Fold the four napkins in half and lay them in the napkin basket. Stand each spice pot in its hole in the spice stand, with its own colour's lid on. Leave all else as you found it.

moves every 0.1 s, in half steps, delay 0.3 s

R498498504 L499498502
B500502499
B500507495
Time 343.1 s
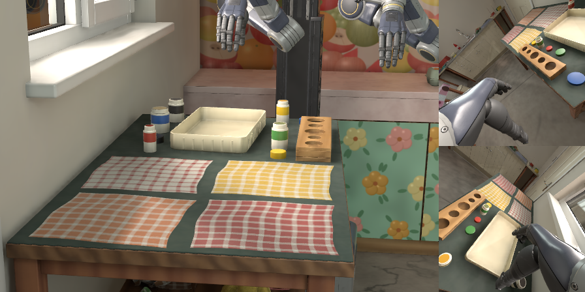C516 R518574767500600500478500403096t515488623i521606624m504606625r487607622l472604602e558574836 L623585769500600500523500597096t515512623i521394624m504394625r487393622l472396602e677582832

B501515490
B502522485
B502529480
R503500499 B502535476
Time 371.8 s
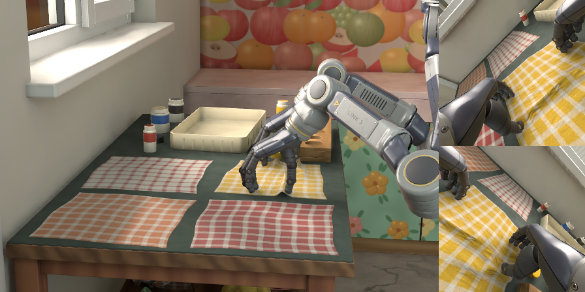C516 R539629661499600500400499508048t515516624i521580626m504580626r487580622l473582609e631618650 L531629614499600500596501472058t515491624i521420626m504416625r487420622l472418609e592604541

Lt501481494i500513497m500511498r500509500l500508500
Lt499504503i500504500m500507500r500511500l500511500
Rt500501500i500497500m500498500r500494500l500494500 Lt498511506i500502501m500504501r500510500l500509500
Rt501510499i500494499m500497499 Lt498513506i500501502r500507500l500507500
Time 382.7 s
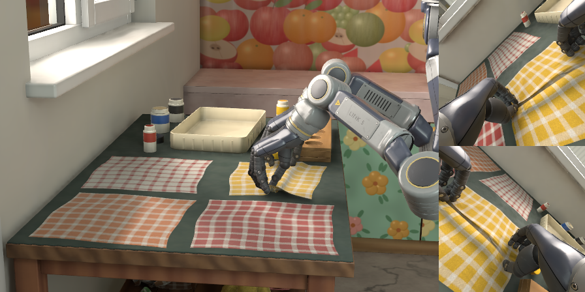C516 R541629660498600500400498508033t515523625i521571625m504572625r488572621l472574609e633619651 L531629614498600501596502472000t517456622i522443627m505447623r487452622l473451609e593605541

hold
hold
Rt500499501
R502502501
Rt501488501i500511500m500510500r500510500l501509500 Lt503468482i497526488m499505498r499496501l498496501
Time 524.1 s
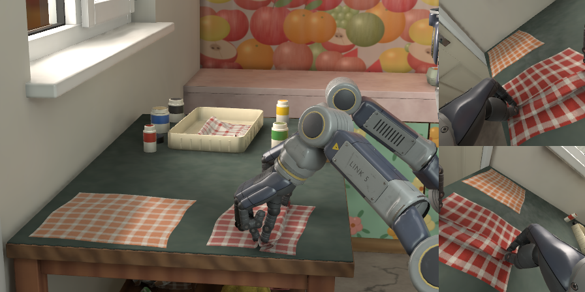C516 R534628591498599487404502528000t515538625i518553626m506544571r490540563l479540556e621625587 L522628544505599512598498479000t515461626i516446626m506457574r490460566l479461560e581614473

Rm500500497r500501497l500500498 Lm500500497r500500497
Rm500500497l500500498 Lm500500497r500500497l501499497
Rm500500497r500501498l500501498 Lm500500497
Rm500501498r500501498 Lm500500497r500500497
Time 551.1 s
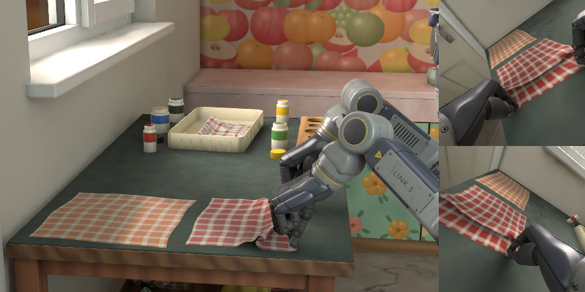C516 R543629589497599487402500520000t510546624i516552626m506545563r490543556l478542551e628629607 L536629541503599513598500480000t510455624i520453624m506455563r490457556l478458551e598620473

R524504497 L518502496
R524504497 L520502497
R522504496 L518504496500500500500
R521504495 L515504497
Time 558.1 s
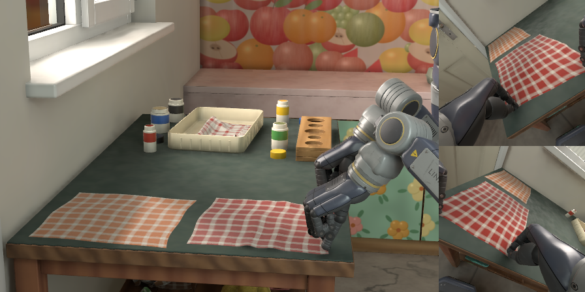C516 R560629586498599487402500520000t510546624i517553626m506545563r490543556l478542551e629624635 L550630539503599513598499481000t510452623i520453624m506455562r490457556l478458551e605616464

R500484500e505510460 L500484500
R500490500 L500490500
L500496500
Rt505507497i501491497m500500501r500500501 Lt506503501i497495502m500501503r500501502l501501502
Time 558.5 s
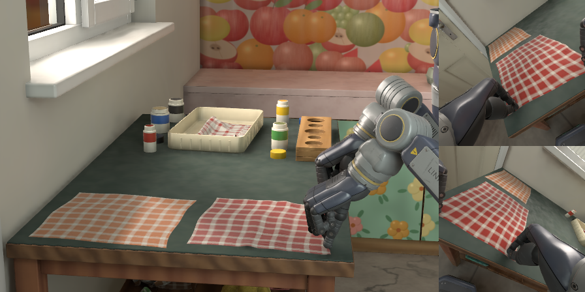C516 R560628586498599487402501519000t510545624i517552626m506545563r490543556l478542551e630626631 L550628539503599512598499481000t509454624i520455624m506455563r490457556l478458551e604617466

Rm500499502l501499501 Lt505503501m500502506r500502505l501502504
Rt505505498i501493498 Lt505503500m500501508r500502507l501502506
Rt505502499i501497499m500499503r500499503l501499503 Lt505499499i500499500m500501507r500501506l500501505
R500498500m500500504r500499504l500499503 Lt506497499i501501500m500500504
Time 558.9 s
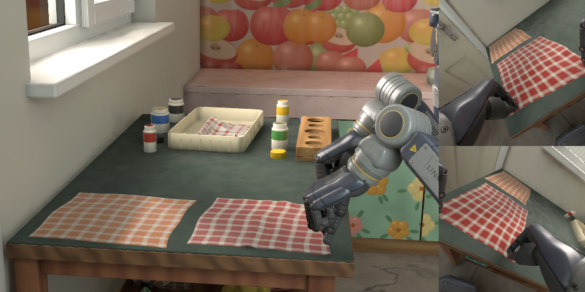C516 R560627586499599487402501519000t510544624i517551626m506545563r490543556l478542551e630627629 L550627539504599512598499481000t509455624i520454624m506455563r490457556l478459551e604617467

R498498499t504502499i501499500m500500505r500499504l500499504 Lm500499500r501500500l500499500
Rt503501500i500502501m500500505r500499504l500499504 Lt505497499i501500500m500500498r500500498l501500498
Rm500499505r500499504 Lt505501500i500497501
Rt503504498i500498499m500500503 Lt505503501i500495502m500501500r500500501l501500500
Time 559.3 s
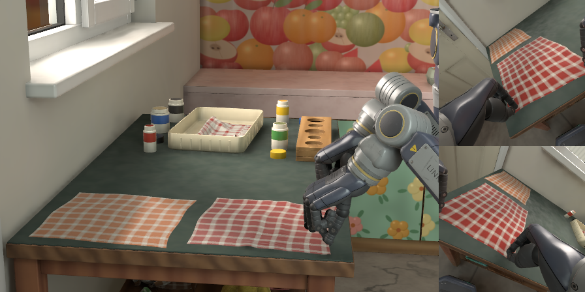C516 R560627586499599487402501519000t511541624i517550625m506544566r490542559l479541554e630627628 L550627539504599512598499481000t509456623i518452624m506457571r490459563l478461557e604617467

Rt503505498m500500501r500500501 Lt504502501m500500502r500500502l500500502
Rt503504499m500500499r500500499l501500499 Lt504500500i500498501m500500503r500500503
Rt503503499i500502500r499500500l501500500 Lt504497499i501502499m500500501r499500500l500500501
R499498502t503500500i500505502m500499500 L497496501t502500500i501501500r500500499
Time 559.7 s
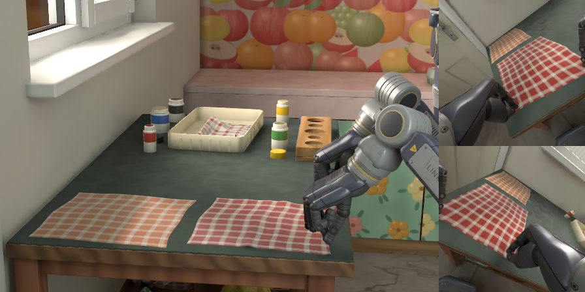C516 R560627586499599487402501519000t512541624i518551625m506543572r490541564l478540558e630627628 L550627539504599512598499481000t509457623i519452625m506457570r490459562l479460556e604617467

R491492504t502487501i498518503m500500501r500500502l500500501 L489492503500502500500t502513502i500487503m500500501r500500501
R483488507500502500500t502474501i498531503m500500503r500500502l500500502 L479488505t502528501i499470503m500500502l500500501
R476486508t501471499i498529500 L472484506499502502500t502531500i499468501r500500502
R473486508502502501500t501480499i499523498 L469482508501504503500t501522499i497475498r500500502
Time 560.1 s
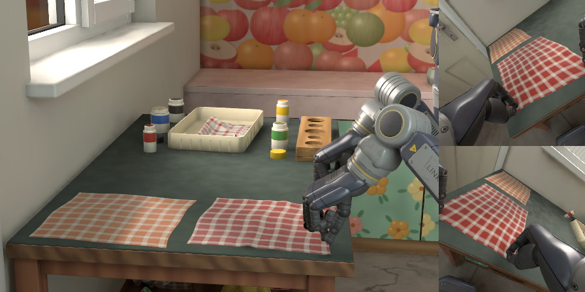C516 R559626586498599487402501519000t512539624i518549625m506543571r490541564l479540557e630627627 L549627539503599512598499481000t511458623i520451625m506457572r490459563l479460558e604618468

R470486509l500499501 L467486507i497488497m500500501l500500501
R469490508500502500500 L467490507500502500500t501503500i498496498
R469494508500504500500t501500500e482496448 L467494507i499501499
R466498509t500501500i499500500e480496460 L464496508i499501499
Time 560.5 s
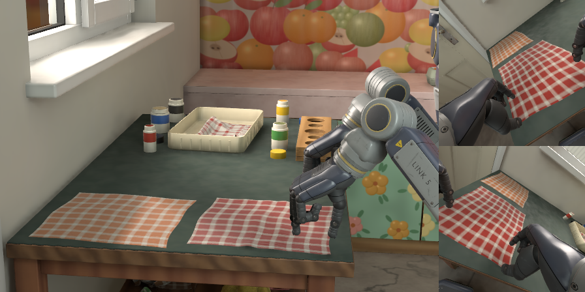C516 R554624588498599487402501521033t514512624i516578627m506543574r490541566l479540559e629629614 L543624540503599512598499478034t513487624i519420628m506457574r490459565l478460559e599620474

R463500510i499499499e479494458 L461500509t501499500
R461502509t500501500e479494458 L460502511
R460504508i500499500e477492461 L460504508i499500500
R461506509e478492468 L462506507
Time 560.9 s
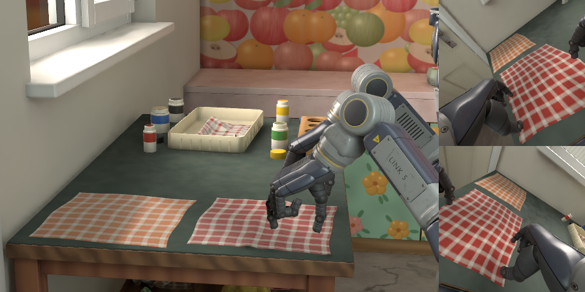C516 R546622590498599487403501523039t515510624i516584626m506543574r490540566l478539560e625628600 L535622542504599512597499477038t514490624i516417626m506457574r490459566l478460559e590619476

R467508507e483494477 L467508507
R474510507e489496487 L474510507
R482514504e497500496 L481514506
R489514503e503502504 L489514503
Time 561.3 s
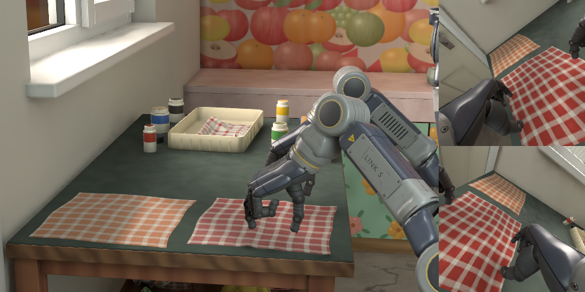C516 R537623591498599487403501522037t515511624i515583626m506543574r490540566l478539560e619626592 L526623544504599512597499477038t515490624i515417625m506457574r490459566l478460559e583616475

R495512502e505504507 L496512503
R499510502e505504507 L497508501
Re503502504 L500504500
hold
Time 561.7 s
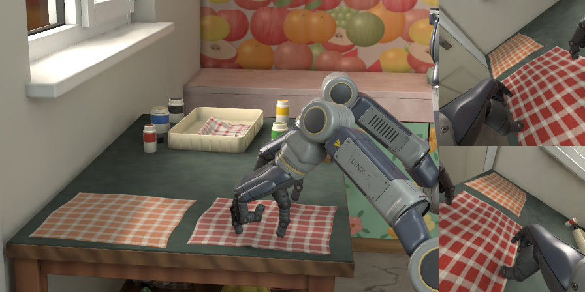C516 R532626592498599487403501522037t515511624i515583626m506543574r490540566l478539560e618626590 L521626545504599512597499477038t515490624i515417626m506457574r490459566l478460559e582616476

hold
R500502500499500502500 L502502501
R500504500 L502504501
R502506501 L502506501501502503500
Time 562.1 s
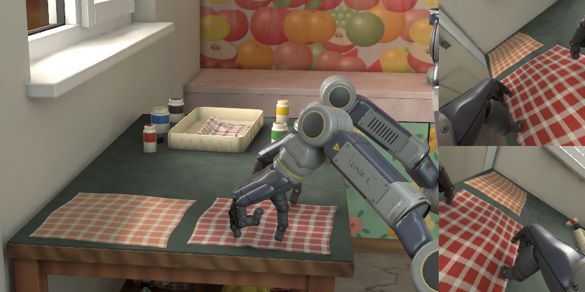C516 R532628593498599488403501523037t515511624i515583626m506543574r490540566l478539560e619626591 L521628545503599512597499478038t515490624i515417626m506457574r490459566l478460559e583616476

R502504501 L503506499
R502502501501500503500 L503502499500500500500
hold
R502500501
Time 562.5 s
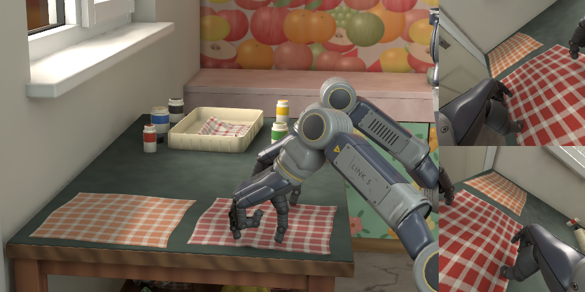C516 R532629593497599487403500523037t515511624i515583626m506543574r490540566l478539560e619626592 L521629545503599513597500477038t515490624i515417626m506457574r490459566l478460559e584617476

hold
hold
R502502501 L502502501
R502504501 L502504501
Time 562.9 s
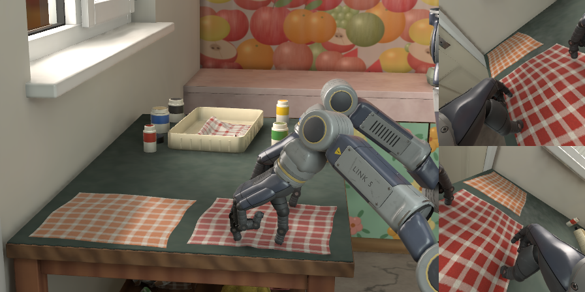C516 R532629593496599488403499523037t515511624i515583626m506543574r490540566l478539560e620627594 L521629545503599513597500477038t515490624i515417626m506457574r490459566l478460559e585617476

R501506498 L502506501
R501506498 L501508503
Li500501500
hold
L502506501t501499501i501501500
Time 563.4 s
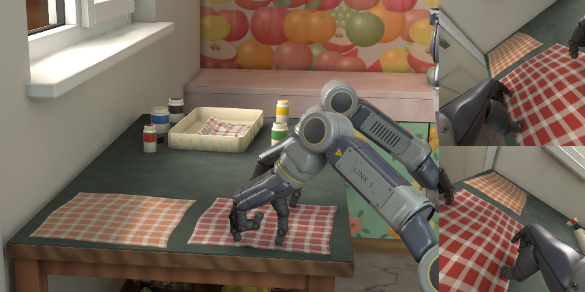C516 R532629592496599487403499523037t514511624i515583626m506543574r490540566l478539560e621627594 L521630545503599513597500477038t515490624i515417625m506457574r490459566l478460559e585617476

R502506501500500500500t502500501
Lt501498501
hold
R500506500
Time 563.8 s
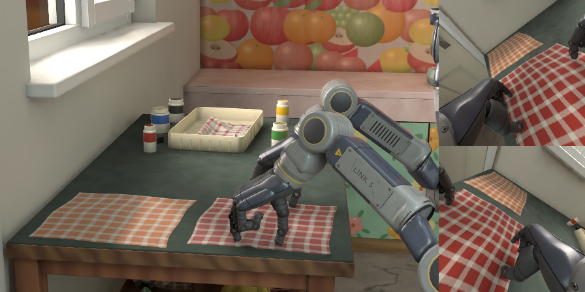C516 R532629592497599487403499523037t514511624i515583626m506543574r490540566l478539560e620627594 L521630545503599513597500477038t515490624i515417625m506457574r490459566l478460559e585617476

R500504500 L502504501
Lt501500500i500501500
Rt502500500 Lt501496500i500506500m500500499r500500499l501500499
Ri500499500 Lt501491499i501510499m500500497r500500497l501500498
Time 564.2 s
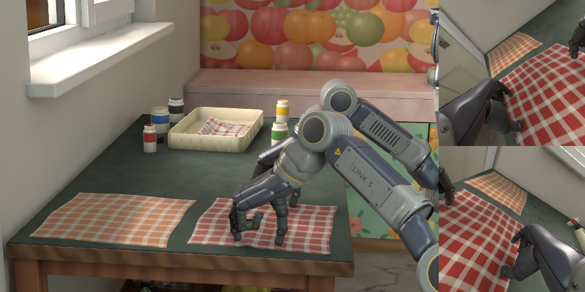C516 R532629592497599487403500522037t514511625i515583626m506543574r490540566l478539560e620627593 L521629545503599513597500477037t515489625i515417625m506457574r490459566l478460559e584617476

Rt501504500i500495500m500500499l501501499 Lt501489499i501512499
Rt501509499i501490499m500500497r500500497l501500497 Lt501490499i501508499m500500497r500500497l501500497
Rt501509499 Li500503500m500500497r500500497
Rt501511499i501492499m500500497r500500497l501500497 L499504502t500491499i499502500m500500497l500500498
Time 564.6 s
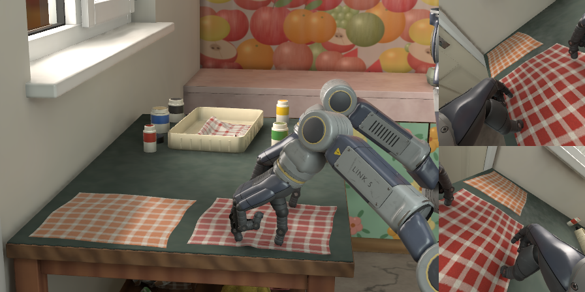C516 R532629592497599487403500522037t515511625i515582626m506543574r490540566l478539560e620627593 L521629545503599512597500477035t515489625i515421625m506457573r490459565l479460559e584617476

Rt501513499i500492499m500500497r500500497l501500497 Lt501488499i500506500m500500497r500500497l500500498
Rt501513499i500493499m500500497 Lt501487499i500507499m500500497l500500498
Rt501513499i500494499m500500497r500500497l500500498 Lt501487499i501507499m500500497r500500497l500499498
Rt500511498i500495499m500500497r500501497l500500498 Lt500487499i500506499m500500497l500499498
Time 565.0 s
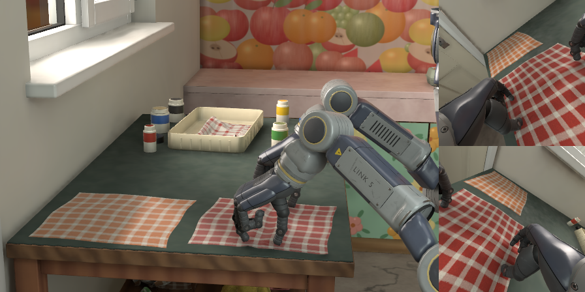C516 R532629592497599487403500522029t515514624i516573625m506543571r490540563l479539557e620627593 L521630545503599512597500477027t515485624i516429625m506457569r490459562l479460556e585617476

Rt500510498i500495499m500500497l500500498 Lt500489498i500505499m500500497r500499497l500499498
Rt500509499i500495500m500500497r500501497l500501498 Lt500489498i500504499m500499498l500499498
Rm500500497 Lt500489498i500504499
Rt500507500i500496500m500501498r500501498l500501499 Lm500499499r499499499
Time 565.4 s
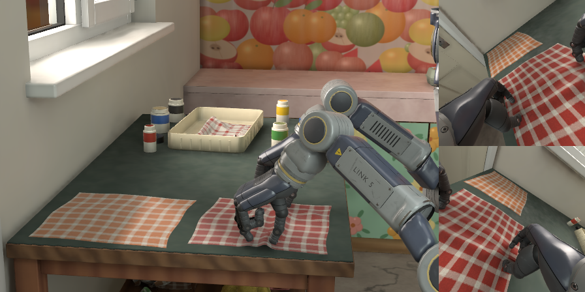C516 R532629592497599487403500522015t516524624i516565624m506543567r490540560l479539554e620627594 L521630545503599513597500477016t515478624i516437624m506457566r490460559l479459553e585617476

Rt500508499i500495499l500501499 Li500503500m500499499
Rt500508499m500502499r499501499 Lt500495499i500503500r500499499
Rt501507498i501495499r499501499l500501499 Lt500494499r500498499
Rt500507498 Lt500494499i500503500
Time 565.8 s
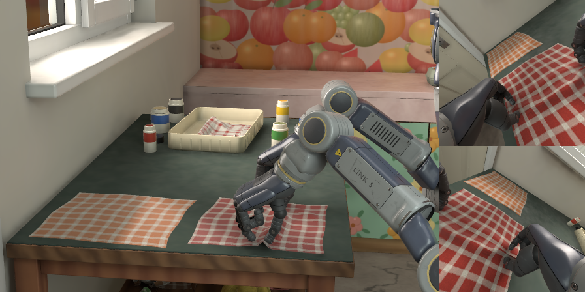C516 R532630592497599487403500522008t516529623i516561624m506543564r490541557l479540552e620627594 L521630545503599513597500477006t515469623i516441623m506456563r490459557l478459551e585617476

Rt500505499i500496500 Lt500494499i500503500
Lt500494499i500503500
Rt500504500i500498500 Lt500494499i500504499
Rt500505499i500497499 Lt500494499
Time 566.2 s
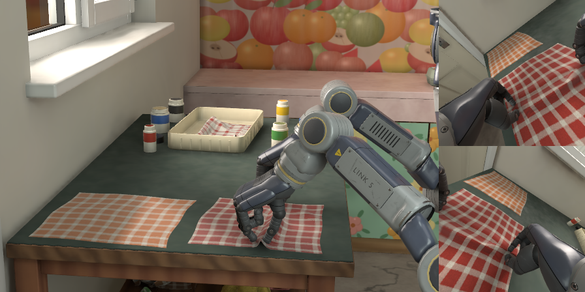C516 R532630592497599487403500523000t516536622i517555623m506545563r490542556l478541551e620627594 L521630545503599513597500477003t516467623i516444623m506455562r490457556l478458551e585617476

Li501504499
Rt500505499i501496499 Lt500495499i501505499
Lt500494499
hold
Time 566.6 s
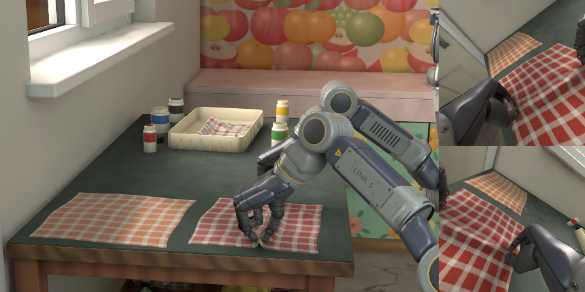C516 R532630592497599487403500522000t516538622i517554623m506545563r490543556l478541551e620627594 L521630545503599513597500477000t516464623i516445623m506455562r490457556l478458551e585617476

Rt500505499 Lt499495499i501506498
Ri500495499 Lt499495498
Rt500506498
Lt499495499
Rt500507498i501494498
hold
Li501506498
Li501507498
hold
Lt499495498
Li501507498
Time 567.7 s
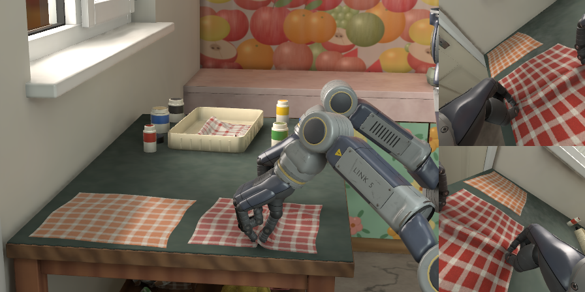C516 R532630592497599487403499522000t516539623i517553624m506545563r490543556l478541551e620627594 L521630545503599513597500477000t517461623i517446624m506455562r490457556l478458551e585617476

Lt499494498
Rt500509497i501492497 Lt499492498i501509497
Rt501513495i502488495 Lt500488496i502512495
Lt500487495i502513494
Rt501514495 L502502501
R502500501 Li502513495
hold
Ri502488495
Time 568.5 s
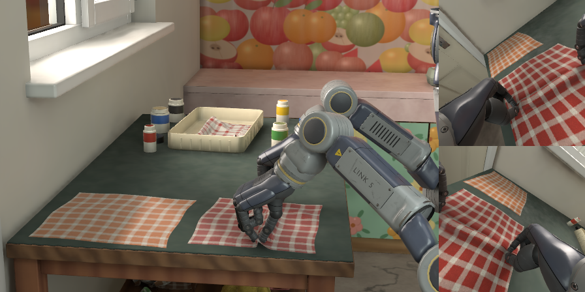C516 R532630592497599487403499522000t516539623i517553624m506545563r490543556l478541551e620627594 L521630545503599513597500477000t517460623i517447624m506455562r490457556l478458551e585617476

L503500499
Lt499487495
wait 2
R500494500 L502496501
R500490500 L502490501
R502486501 L500486500i501513494
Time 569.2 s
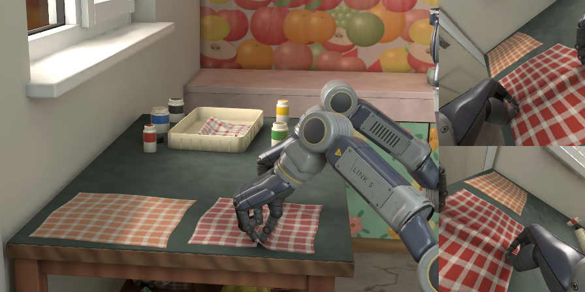C516 R532630592497599487403500522000t516539623i517553624m506545563r490543556l478541551e620627594 L521630545503599513597500477000t517461623i517447624m506455563r490457556l478458551e585617476

R502486501 L502486501
R503486499 L502486501
R503488499 L502488501
R502492501 L502492501
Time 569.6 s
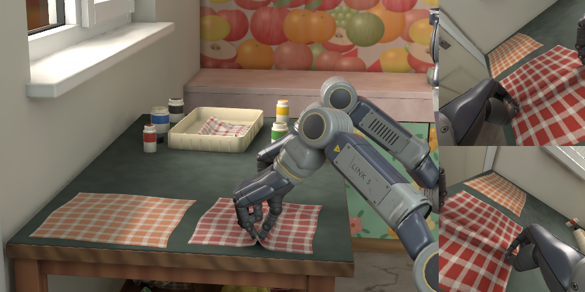C516 R532628593497599487403500523000t516539623i517553624m506545563r490543556l478541551e619626592 L521628545503599513597500477000t517461623i517448624m506455563r490457556l478458551e583617476

hold
hold
hold
hold
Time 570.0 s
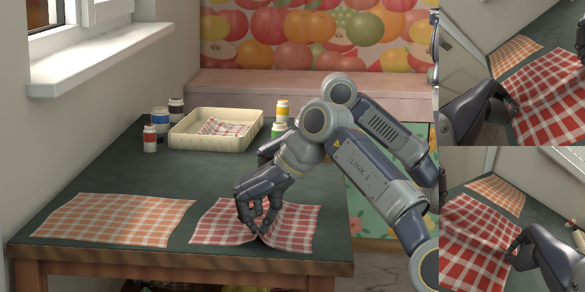C516 R532626592497599487403499522000t516539623i517553624m506545563r490543556l478541551e618626590 L521626545503599513597500477000t517461623i517448624m506455563r490457556l478458551e582616476

hold
R502488501t501517493i503485493 L502488501t500484494i503516493
R502474501i503484493 L500474500t500483493i503517492
R500462500 L500460500
R498454499t501517493 L499452502t500483493
R497450501 L499448502
R497448501t500518493i501484492 L497448501e457470496
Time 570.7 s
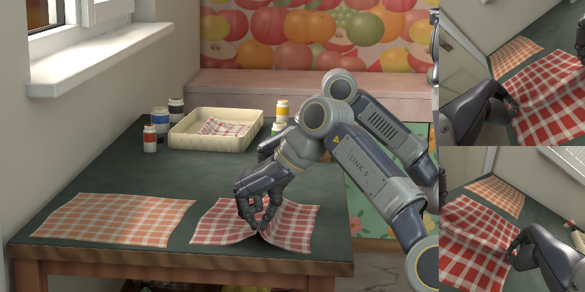C516 R532623593497599487403499523000t517539623i518553624m506545563r490543556l478541551e616625588 L521623545503599513597500477000t517460623i518447624m506455563r490457556l478458551e579615476

R496448503 L497448501e456466497
R495448502t500518493 L496448503500498500500e457468500
R495448502 L495450502e458468503
R493450501i497485493 L493450501500500500500e460466504
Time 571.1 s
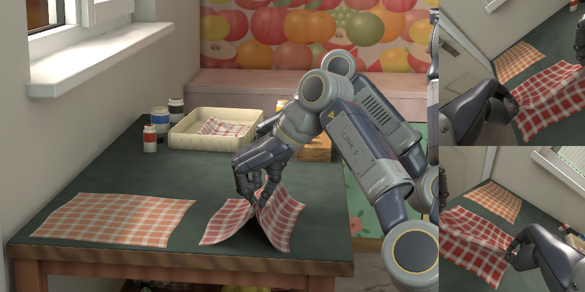C516 R531612592497599487403499522000t517539623i519552624m506545563r490543556l478541551e607620579 L520612545503599513597500477000t517460623i520448624m506455563r490457556l478458551e570609476

R490452502 L492450503e463466506
R487452502 L487452502e465464507
R480454503i503483493e457450471 L481454501
R476454503t507516494i503483492e460440464 L476454503
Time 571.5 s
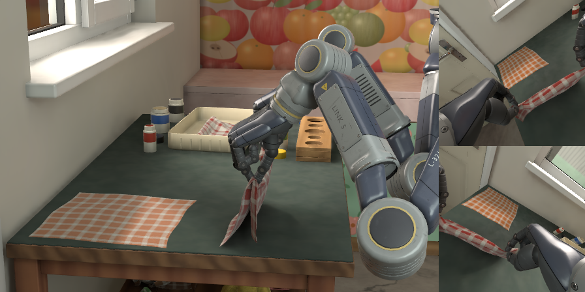C516 R529601593497599487403499522000t513542622i522551624m506545563r490543556l478541551e596612573 L518601545503599513597500478000t517460623i520448624m506455563r490457556l478458551e561602476

R471458503e466440466 L471458503
R466464505i503483492e471446474 L469462504
R463472506e476448476 L464472504
R461480505500500500500e481452481 L461480506
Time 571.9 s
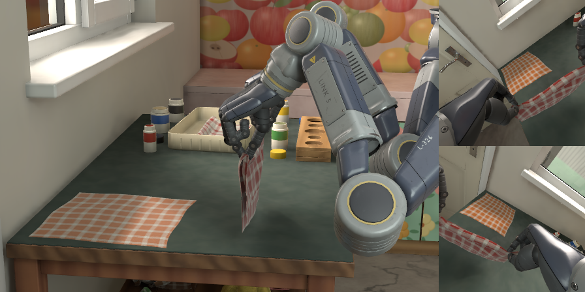C516 R525591593497599487403500522000t510541622i517552624m506545563r490543556l478541551e586601566 L514591545503599513597500477000t517460623i520448624m506455563r490457556l478458551e553593478

R463486506e481466493 L463486506
R466490505 L466490505501498503500
R475496505 L475494505
R485498503 L485496503
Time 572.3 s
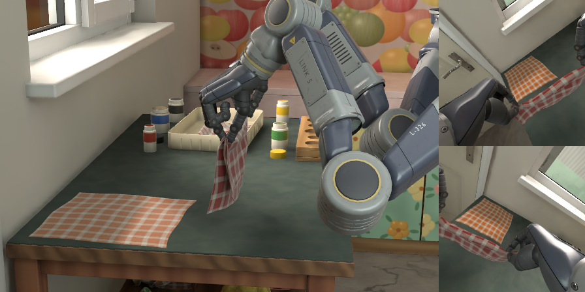C516 R516584594497599487402500522000t512542623i519552624m506545563r490543556l478541551e581589561 L506584546503599513597500477000t517460623i520448624m506455563r490457556l478458551e549587480

R494498503 L495498502
L499498502
hold
hold
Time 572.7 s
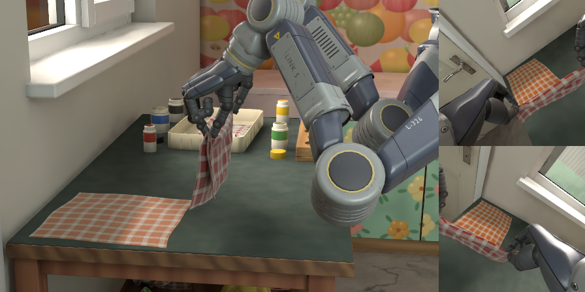C516 R510583595497599487402500522000t512542623i519552624m506545563r490543556l478541551e578586562 L499583547502599513598501478000t517460623i520448624m506455563r490457556l478458551e547585481

hold
hold
hold
R504500502
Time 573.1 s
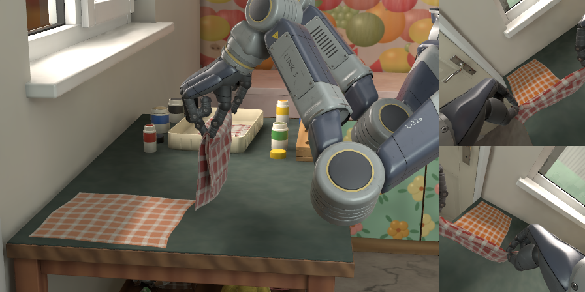C516 R509583595497599487403500522000t512542623i519552624m506545563r490543556l478541551e577586562 L499583547502599513598501478000t517460623i520448624m506455563r490457556l478458551e547585481

hold
hold
hold
hold
